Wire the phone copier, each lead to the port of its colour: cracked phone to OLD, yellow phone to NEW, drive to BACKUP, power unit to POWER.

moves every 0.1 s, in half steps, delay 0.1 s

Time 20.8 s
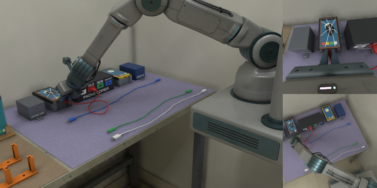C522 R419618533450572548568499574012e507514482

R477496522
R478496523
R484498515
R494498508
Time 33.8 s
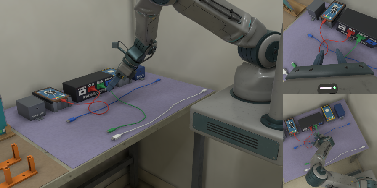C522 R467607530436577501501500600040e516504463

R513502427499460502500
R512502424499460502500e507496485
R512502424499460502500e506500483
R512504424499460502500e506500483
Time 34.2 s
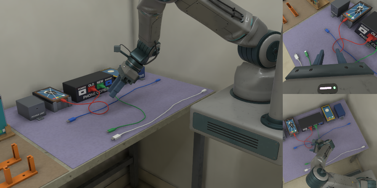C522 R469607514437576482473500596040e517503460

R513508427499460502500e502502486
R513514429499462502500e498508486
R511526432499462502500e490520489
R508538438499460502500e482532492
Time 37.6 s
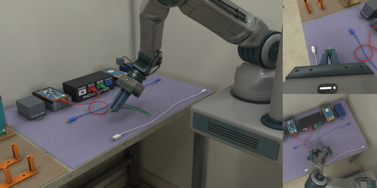C522 R474610502438574474460500592012e519502458

R518496609500538500500e482506545
R520500610500538500500e480508544
R521500608500540500500e482510545
R518500609500540500500e484510545
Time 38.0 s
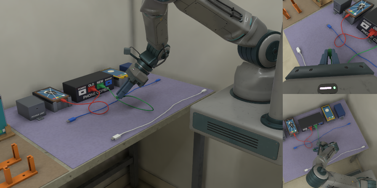C522 R478609526433574492488500599012e515504467

R518500609500538500500e486512546
R520500610500538500500e486512546
R518500609501540498500e488512545
R518500609501540498500e489512543
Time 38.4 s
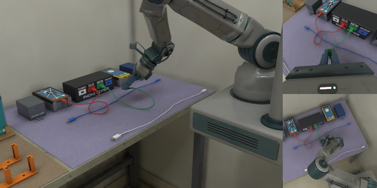C522 R482609549434574511517500599012e512506478

R519500608500538500500e489516543
R519500608500538500500
R517500609500540500500
R515502608502538501500
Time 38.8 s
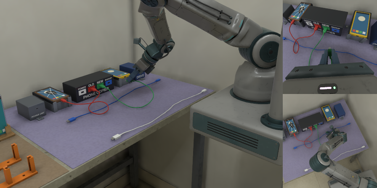C522 R486609569439575526540501592012e510509488

R512510600502536501500e488528541
R505520586500532500500e485536533
R493532565500528500500e483542523
R486540544501522498500e485538518
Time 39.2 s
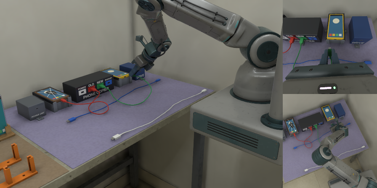C522 R487613591448574542564501577012e507516496

R482530529501514498500e490528513
R482514520
R491504511
hold
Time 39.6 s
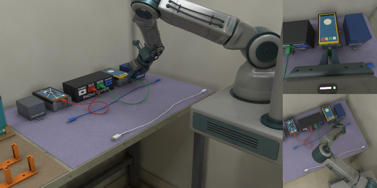C522 R484618595452575546569500573012e506520499

hold
hold
R495500502
R489500504502502501500
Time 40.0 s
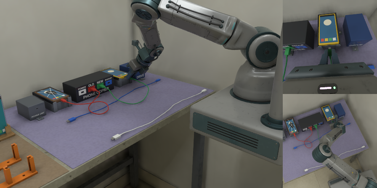C522 R484618596452575546568500573012e506520499

R490500507
R493500506
R495500506
R492500507
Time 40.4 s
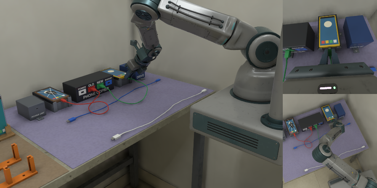C522 R482618597452574547569499572012e506521499

R490500508
R488498512
R481498518500500500500
R477498522
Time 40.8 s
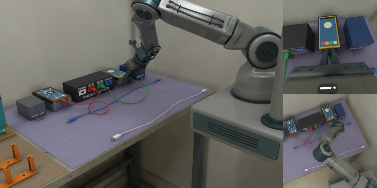C522 R481618598453575546569499572012e506520501

R477496522
R478496521
R485498513
R493498506
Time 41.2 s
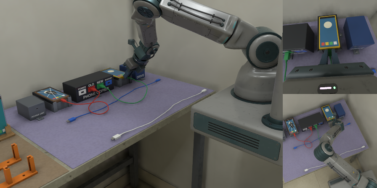C522 R481617598454576545569499572012e507519502

R497500501
R503500497e493510486
R503500497
hold
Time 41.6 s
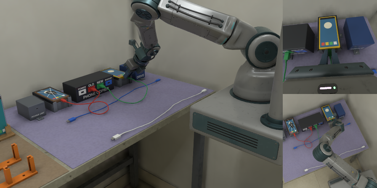C522 R481618598452574546569499572012e506521500

hold
R503500499500500500516
hold
R501498498
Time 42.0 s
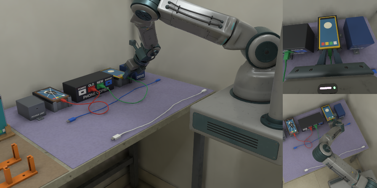C522 R481618598452574547569499572028e506521500

hold
R504490495
R514472489
R518460484500506500500
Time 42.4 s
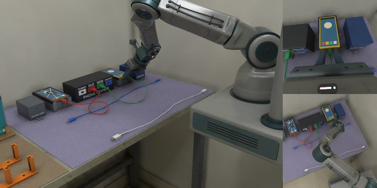C522 R482615596452574547569499572028e507518499

R520460485500520500500
R520466489500532500500
R526474496500538500500
R531482503500538500512e512476479
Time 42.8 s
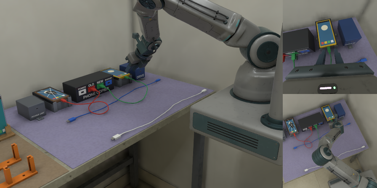C522 R487608594462574555582500557028e510510492

R535490509500536500500e509482489
R534494513500536500500e511482500
R535498516500538500500e512482512
R534502518500538500500e514480522
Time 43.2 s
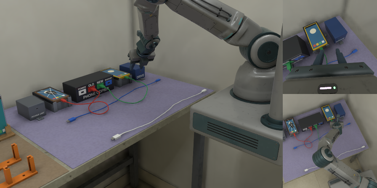C522 R495606597480574564596500529040e512506492

R534504518498536499500e517478530
R534504518498536499500
R534502518500538500500
R534504518500538500500
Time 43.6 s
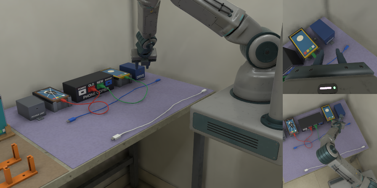C522 R502607601499574567600500502040e516501499

R534506518500536500500
R531508519500536500500e508502536
R532512517500536500500
R530518516500538500500
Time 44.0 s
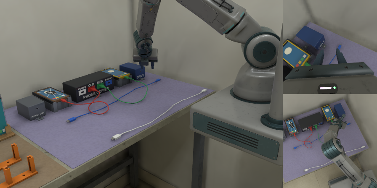C522 R508609604514574565598500479040e519501508

R529520518500538500500
R527524517500536500500
R526526514500536500500e504524546
R525526513500536500500e508524554
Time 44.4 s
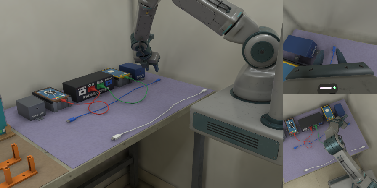C522 R514614607532574559588500453040e518506516

R524526515500536500500e512524556
R518520513499528502500e509522544
R508512506499514502500e503512521
Re502502505
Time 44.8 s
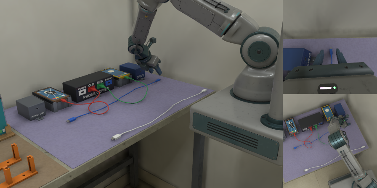C522 R518618609542574552577500437040e520510525

hold
hold
R506512505500500500484
R513524510500502500500
